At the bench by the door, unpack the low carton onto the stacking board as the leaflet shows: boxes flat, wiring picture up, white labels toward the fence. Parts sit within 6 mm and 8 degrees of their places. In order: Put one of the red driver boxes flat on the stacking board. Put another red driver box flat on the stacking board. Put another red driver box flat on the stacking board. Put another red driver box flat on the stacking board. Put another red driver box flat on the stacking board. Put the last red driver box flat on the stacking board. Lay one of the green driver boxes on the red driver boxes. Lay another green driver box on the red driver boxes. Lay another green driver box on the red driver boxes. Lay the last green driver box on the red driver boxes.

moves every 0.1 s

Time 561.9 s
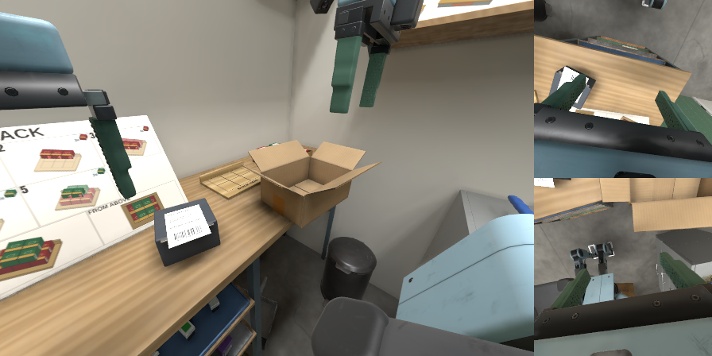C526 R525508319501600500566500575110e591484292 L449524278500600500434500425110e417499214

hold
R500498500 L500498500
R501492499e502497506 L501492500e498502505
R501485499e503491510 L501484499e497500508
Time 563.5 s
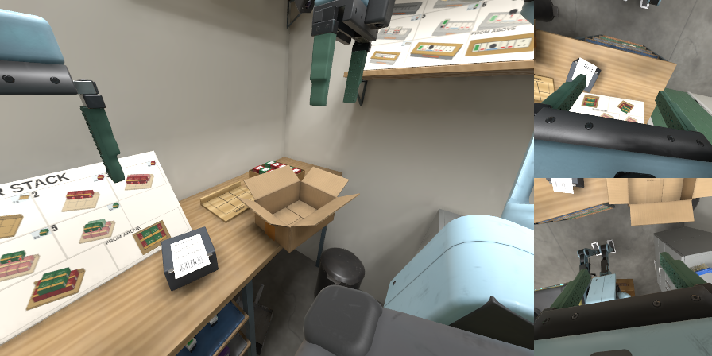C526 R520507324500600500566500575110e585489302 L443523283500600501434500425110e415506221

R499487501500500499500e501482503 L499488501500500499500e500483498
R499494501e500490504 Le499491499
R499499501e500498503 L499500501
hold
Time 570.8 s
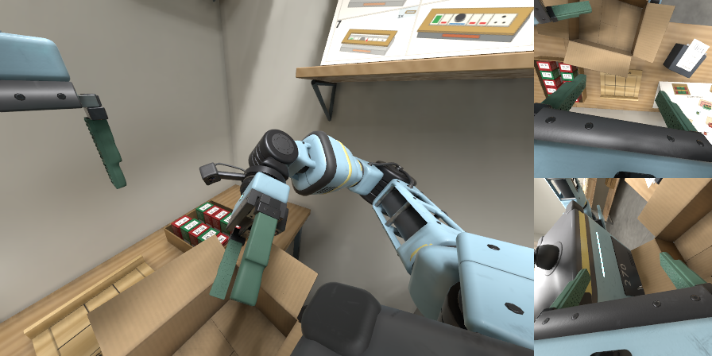C526 R484551278476541412462579548110e565554345 L442525284500600500434501425110e413507220

B509480495
B507483496
B506486497
B505490498
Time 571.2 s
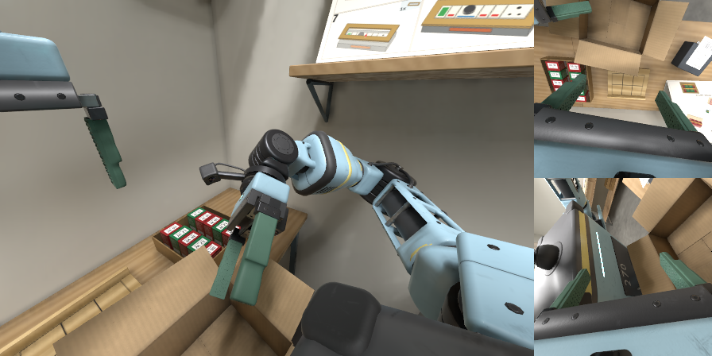C526 R484551278476541412462579548110e566554347 L442525284500600500434501425110e414507222

B504493499
B502496499
hold
hold
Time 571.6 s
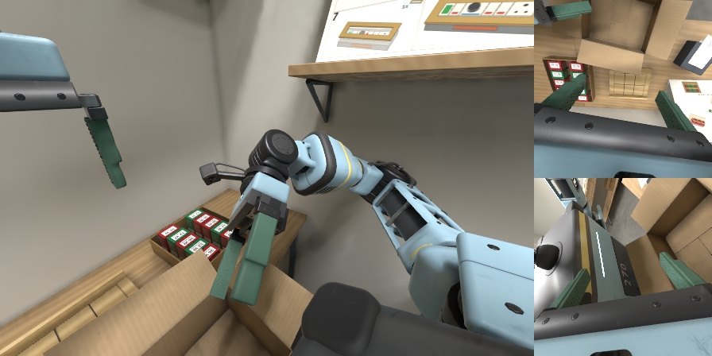C526 R484551278476541412462579548110e566554347 L442525284500600500434501425110e414507222

hold
hold
hold
hold
hold
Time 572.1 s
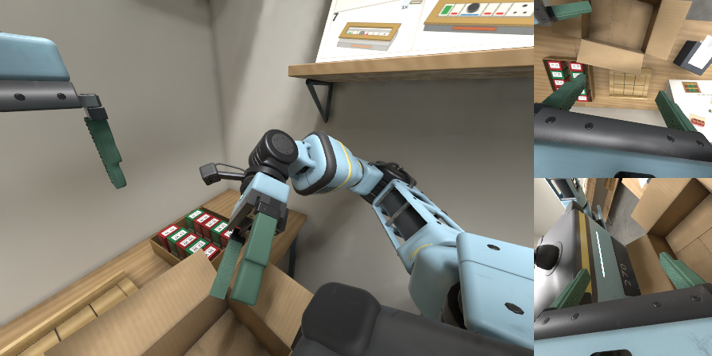C526 R484551278476541412462579548110e566554347 L442525284500600501434501425110e414507222

R497501503501501499461 L496504501500497499474e498498496
R494503507503502498500 L490510503500493499500e496497493
R489506514505504497500 L483516506500488498500e491504494
R484509520507506496500 L479521508501484497500e487510496
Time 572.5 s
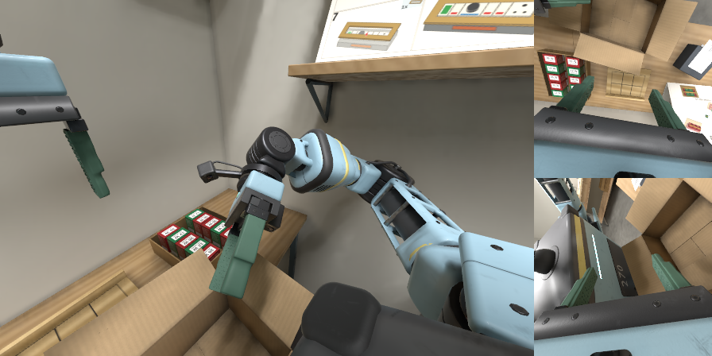C526 R481552281474546415466578552080e565553347 L438529286502600501442502418084e412507220

R481511524508507495500 L475525509501482497500
R480512526509507494500 L474526509500481497500
R480512527509508494500 L475525509500481497500
R480512527509508494500 L475525509501481497500
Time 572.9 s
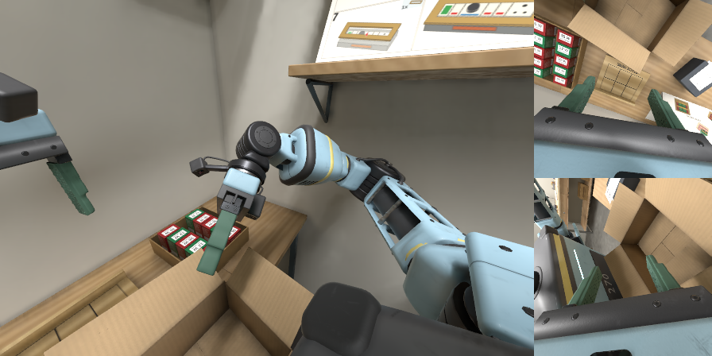C526 R473557292470558424478573565071e560552348 L427540290507600502467504406084e406513219

R480511527510508494500 L475524509501481497500
R479511527510508494500e485492502 L475524509501481497500
R479511527510508494500e483490501 L475525509501482497500
R480512527509508494500 L475525509500482497500
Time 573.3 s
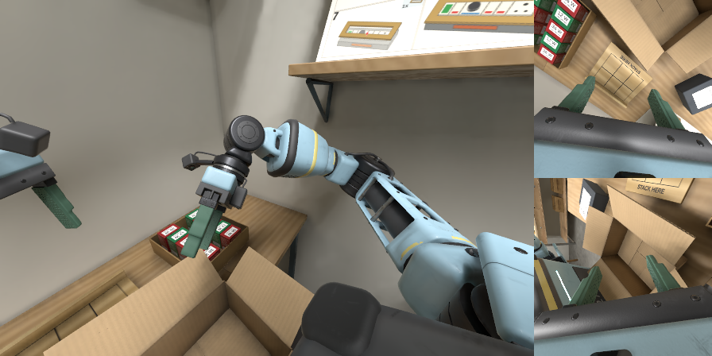C526 R464562304468571437493564576071e553549349 L416551294510599506495506400084e401520218

R481512527509507494500 L477525509500481497500
R481512527509508494500 L478528508500481497500
R480510528510508494500 L480527506501482498500
R481510527510508494500 L483529505501482498500
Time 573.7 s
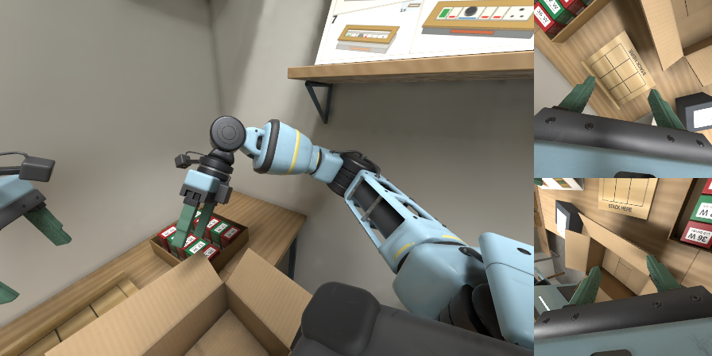C526 R455568316469581451507554584071e545548349 L406563297513599509523506403084e398526217

R481511527510508494500e481492499 L486531504501481497500
R481511527510508494500e480489498 L489532503501481497500
R481510528510507494500 L491533502501481497500
R481509527509507495500 L494533501501482497500
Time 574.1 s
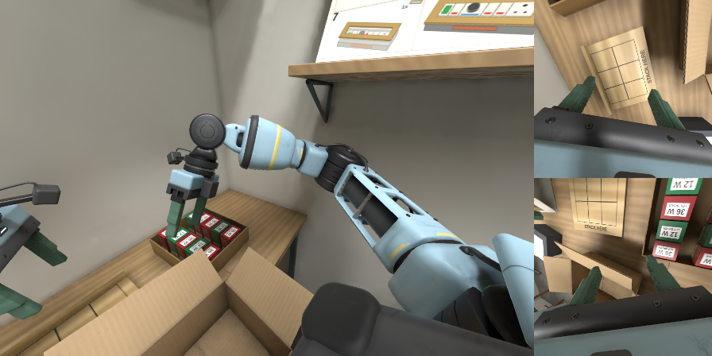C526 R447572328472590466521540589071e536544348 L401576299514598514550505414084e394533215

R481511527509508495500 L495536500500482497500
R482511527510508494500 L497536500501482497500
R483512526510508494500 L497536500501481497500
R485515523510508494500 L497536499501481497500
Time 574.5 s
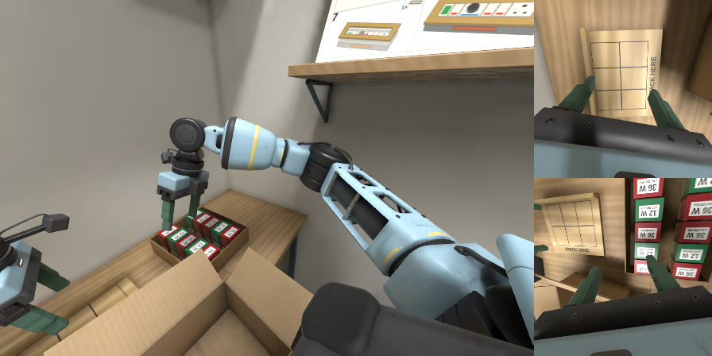C526 R440577340477596482535525590071e526542346 L399592299514597518572503431084e390541212

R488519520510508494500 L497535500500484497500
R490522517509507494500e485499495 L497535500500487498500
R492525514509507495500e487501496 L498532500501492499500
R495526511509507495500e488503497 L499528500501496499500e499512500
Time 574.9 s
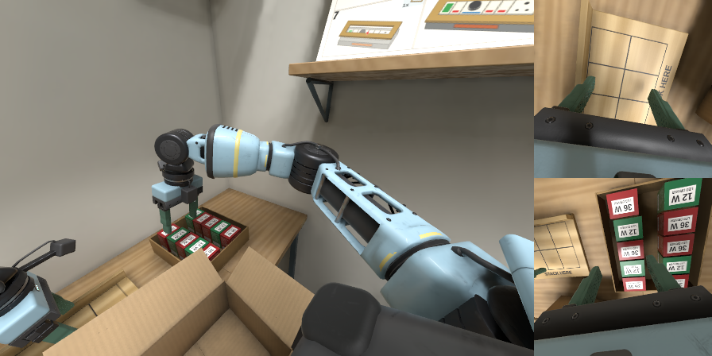C526 R435585347485599497546509588071e519541344 L398606299513597522584500446084e389548210

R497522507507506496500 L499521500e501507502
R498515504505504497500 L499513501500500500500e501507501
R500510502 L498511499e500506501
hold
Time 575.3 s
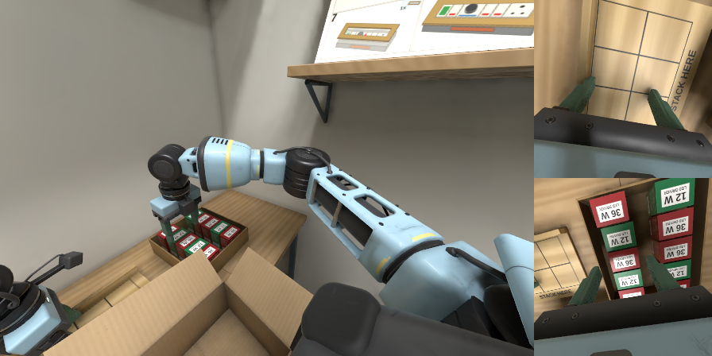C526 R434594350490599506552500586071e516543343 L398613299514597522585500447083e388551211

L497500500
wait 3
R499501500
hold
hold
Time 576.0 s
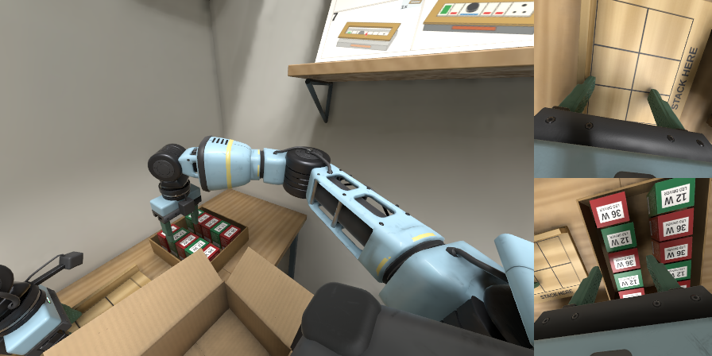C526 R434593350490599506552500586071e516543343 L398613299514597522585500447083e389551211

hold
hold
R500510500501501500500 L496500501
R501520500501502500500 L492500503
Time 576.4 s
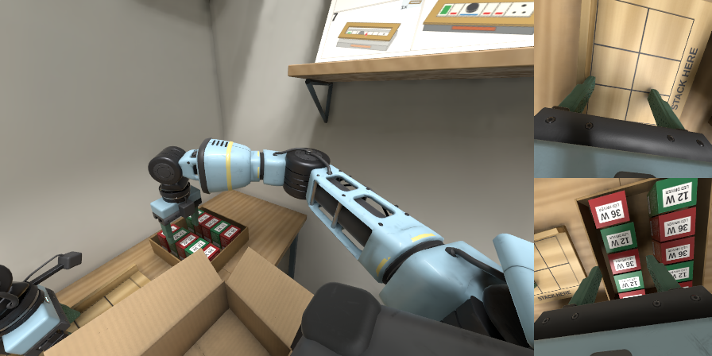C526 R434596350490599506552500585071e516544344 L397613299513597522585500447084e389551211

R501524501 L488500506
R500523501 L485500507
R500522501 L483499508
R500519501 L483499508
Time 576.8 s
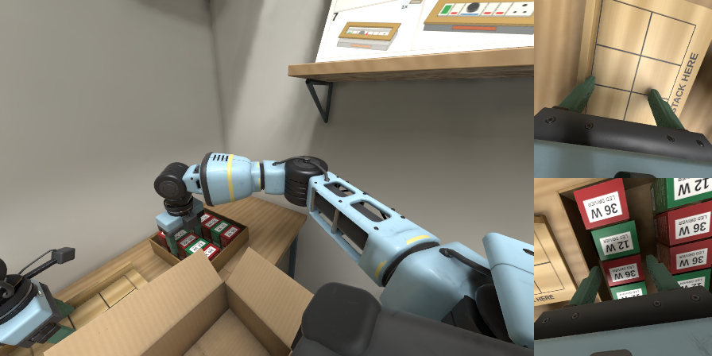C526 R435606350490599507553500585071e516549344 L391613302514597522585500447084e390552213

R500513500 L487499507
R500508500 L491500505
R500504500 L495500502
hold
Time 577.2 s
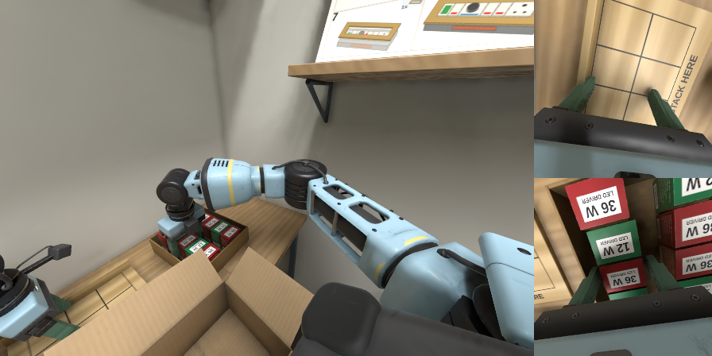C526 R435609350490599507553500585071e516551344 L387613304514597522585500447084e392553216

hold
R500500500500500500474 L499500500
hold
hold
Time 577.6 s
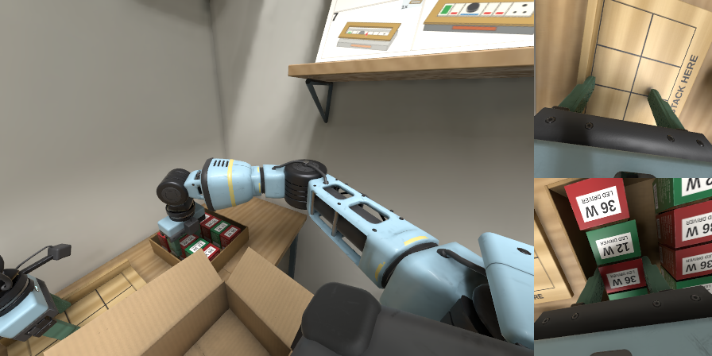C526 R435609350490599507553500585054e516551344 L387613304514597522585500447084e392553216

hold
R500498500 L500498500
R500490500 L501488499
R500480500e501488500 L504476498501501500500
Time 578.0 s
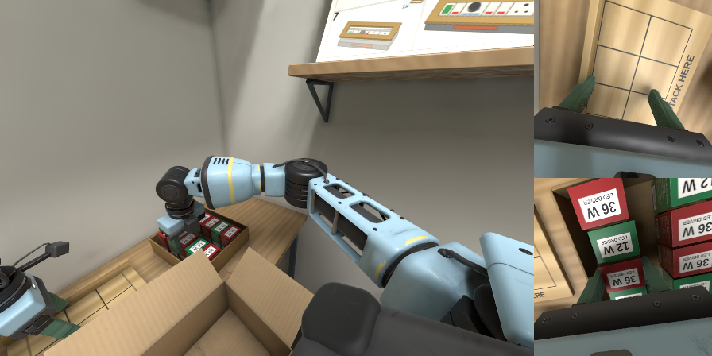C526 R435606350490599507553500585054e517550344 L388609304514597522585500447084e392552216

R500465499e500481499 L507472498503504499500
R500454498e501479498 L507475498506508497500
R497457495498497502500e500481498 L506478499509512496500
R495470490495492504500 L507483499510514496500
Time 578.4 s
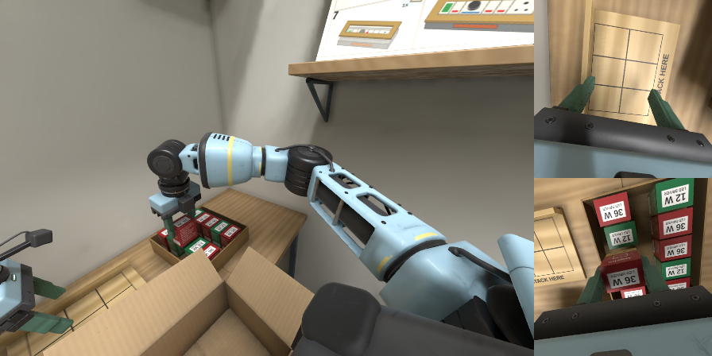C526 R434589348488599504550502586054e517542344 L391599303521593529577503436084e389549211

R492479486493488506500 L506481501511514496500
R492488483492486507500 L507484500510514495500
R491491481492486508500 L507483500510514495500
R491491481492485508500 L506483499510514495500
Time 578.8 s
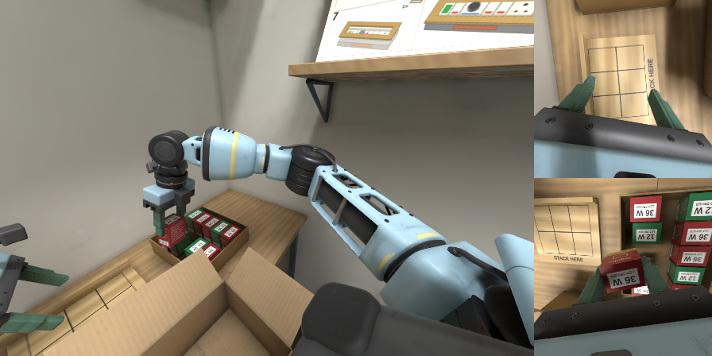C526 R430583341477597490531517594054e518542344 L394592303534586537562509422084e387550207

R491491480491485508500 L506482499511514495500
R492491480491485508500 L507483499510514495500
R492491481491485508500 L507483498510514496500
R492490481491485509500 L506482499510514496500
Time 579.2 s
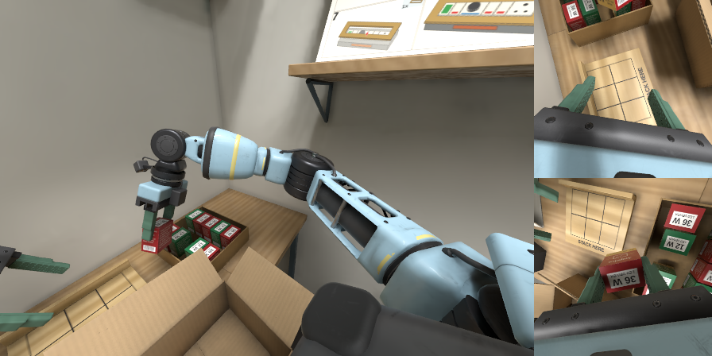C526 R427579333470591471506532595054e518546344 L396584302547578542545519413084e386552204

R492489480491485509500e495505499 L506482498510514495500
R492490480492485508500e494504498 L507483499510514495500
R492490480492485508500 L507482498511514495500
R493491480491485508500 L507483498510514495500
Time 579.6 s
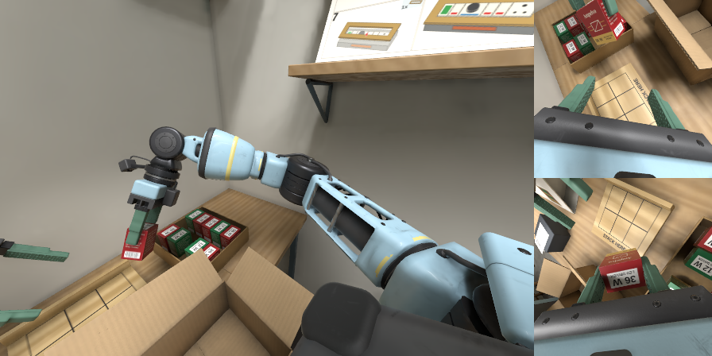C526 R424576325468584456483541590054e515549344 L399577301560568542530529409084e386555205

R493489480491485508500 L506481498510514496500
R494490481492485508500 L507482498510514496500
R494489481492485508500 L507483497510513495500
R494489481491485508500 L507482497510514495500
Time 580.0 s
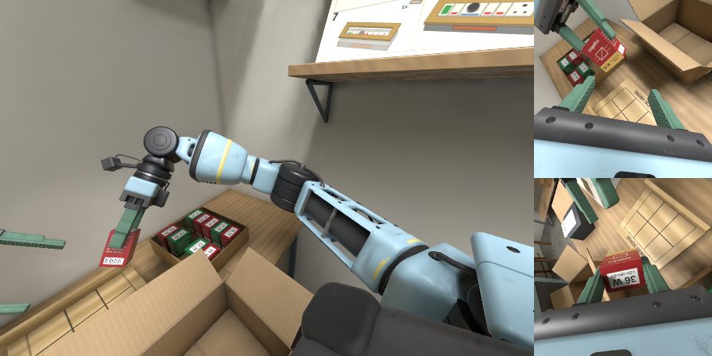C526 R420570316471571437456549575054e510552341 L402568300574557537512543411084e388555209

R493490481491485508500 L506482497510514495500
R494489481492485508500 L506482497510514496500
R495489481492485508500 L506483497510514496500
R495490482492486508500 L506483497510513496500
